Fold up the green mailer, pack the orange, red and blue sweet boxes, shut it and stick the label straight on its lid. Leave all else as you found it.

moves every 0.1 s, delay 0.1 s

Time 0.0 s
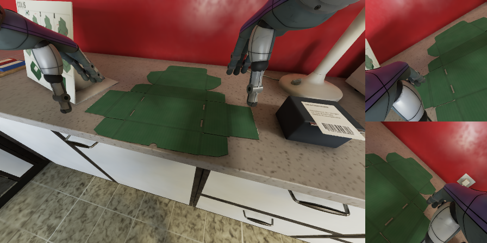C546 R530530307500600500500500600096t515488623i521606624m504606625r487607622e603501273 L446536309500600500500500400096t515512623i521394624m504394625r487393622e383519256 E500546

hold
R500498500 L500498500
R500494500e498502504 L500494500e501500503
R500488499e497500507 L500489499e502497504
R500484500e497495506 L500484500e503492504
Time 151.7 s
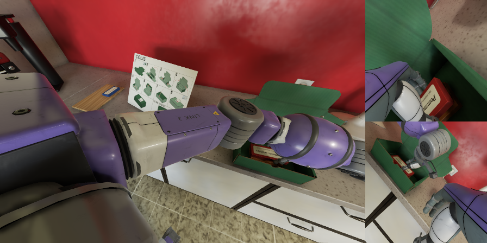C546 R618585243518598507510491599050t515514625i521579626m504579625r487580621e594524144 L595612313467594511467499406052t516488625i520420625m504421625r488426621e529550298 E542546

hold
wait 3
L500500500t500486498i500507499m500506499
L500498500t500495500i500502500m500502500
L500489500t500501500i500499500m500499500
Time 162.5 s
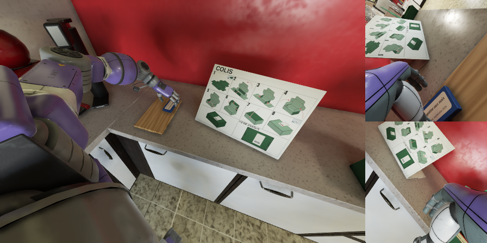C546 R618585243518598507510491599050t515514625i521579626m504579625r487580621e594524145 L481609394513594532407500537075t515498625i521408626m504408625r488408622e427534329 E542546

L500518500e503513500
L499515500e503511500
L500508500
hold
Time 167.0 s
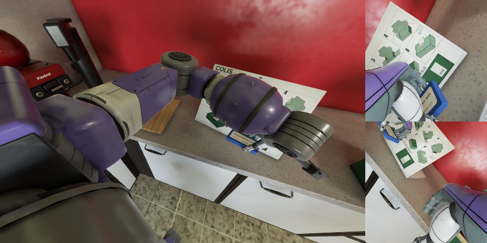C546 R618585243518598507510491599050t515514625i521579626m504579625r487580621e594524145 L563591312475594522433500426050t515486624i521420625m504421626r488426622e500537329 E542546

L499500500
Lt500483498m500512497
E498500
E482500
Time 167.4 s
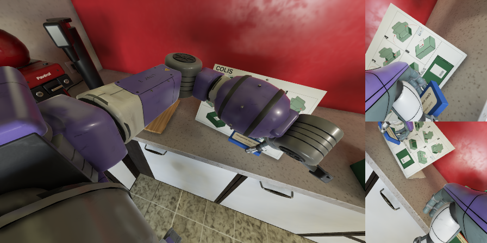C546 R618585243518598507510491599050t515514625i521579626m504579625r487580621e594524144 L563591311475594523434500425050t515486624i521420625m504421626r488426622e500537329 E542546

E453500
E419500
E392500
E380500
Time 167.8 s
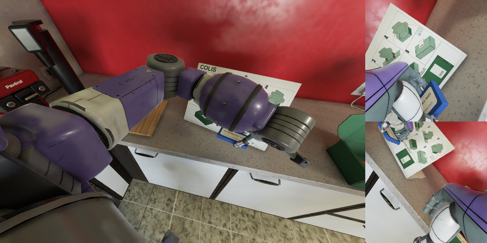C546 R613585268516598511488491599050t515514625i521579626m504579625r487580621e610524167 L544591323470594517451500413050t515486624i521420625m504421626r488426622e479537326 E529546

E387499
E411499
E446500
hold
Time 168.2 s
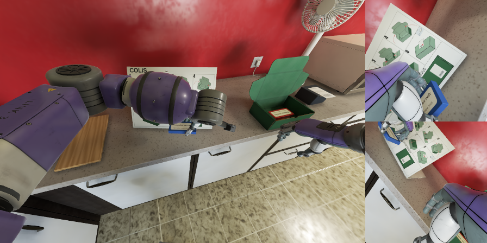C546 R587585311510598517448491585050t515514625i521579626m504579625r487580621e627524217 L502591332466594503492500400050t515486624i521420625m504421626r488426622e441537308 E505546

hold
hold
hold
hold
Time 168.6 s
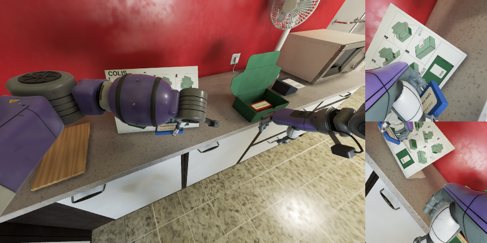C546 R580585318509598517441491580050t515514625i521579626m504579625r487580621e628524229 L493591332466594500501500400050t515486624i521420625m504421626r488426622e434537303 E500546

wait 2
B500499500
B501497501
B501494502
B501492503
B501490503
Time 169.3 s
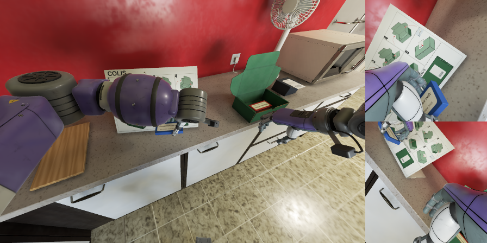C546 R580585318509598517441491580050t515514625i521579626m504579625r487580621e627524228 L493591332466594500501500400050t515486624i521420625m504421626r488426622e434537303 E500546

B502488503
B503487504
B503485505
B503482506
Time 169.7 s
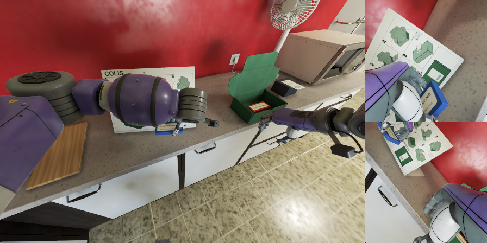C546 R580585318509598518441491580050t515514625i521579626m504579625r487580621e627524228 L493591332466594500501500400050t515486624i521420625m504421626r488426622e434537303 E500546

B503480507
Lt501483498 B503478507
B504477507
B505475508
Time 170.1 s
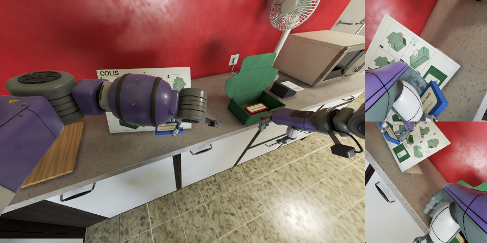C546 R580585318509598518441491580050t515514625i521579626m504579625r487580621e628524229 L493591332466594500501500400050t516486625i521420625m504421626r488426622e434537303 E500546

B505474509
B505472509
B505470510
B505469510
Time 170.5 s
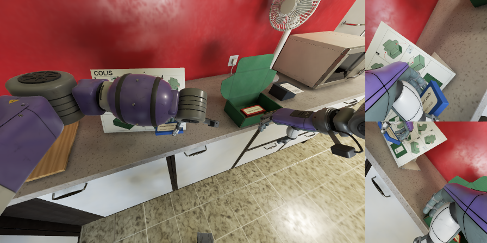C546 R580585318509598517441491580050t515514625i521579626m504579625r487580621e628524229 L493591332466594500501500400050t516486625i521420625m504421626r488426622e435537303 E500546

B505467511
B506466511
B506465511
B506465511
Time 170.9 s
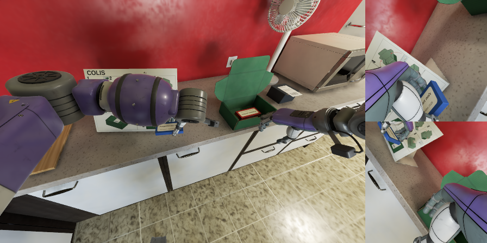C546 R580585318509598517441491580050t515514625i521579626m504579625r487580621e627524229 L493591332466594500501500400050t516486625i521420625m504421626r488426622e434537303 E500546

B506464512
B507462513
B507462512
Lt499483498 B507461513
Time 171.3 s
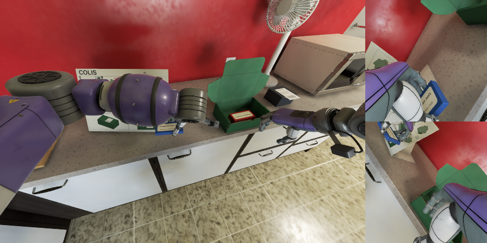C546 R580585318509598517441491580050t515514625i521579626m504579625r487580621e628524229 L493591332466594500501500400050t516486625i521420625m504421626r488426622e435537303 E500546

B507461513
B507460513
B507460512
B507459513
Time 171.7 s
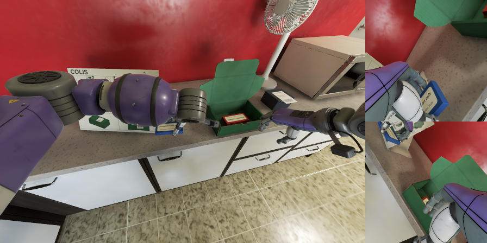C546 R580585318509598517441491580050t515514625i521579626m504579625r487580621e626524228 L493591332466594500501500400050t515486625i521420625m504421626r488426622e433537303 E500546

B507459513
B507460513
B507461513
B507461513
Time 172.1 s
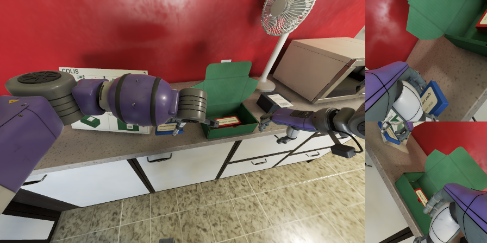C546 R580585318509598517441491580050t515514625i521579626m504579625r487580621e628524229 L493591332466594500501500400050t515486625i521420625m504421626r488426622e434537303 E500546

B507461513
B507461513
B506462512
Lt498483497 B506462512
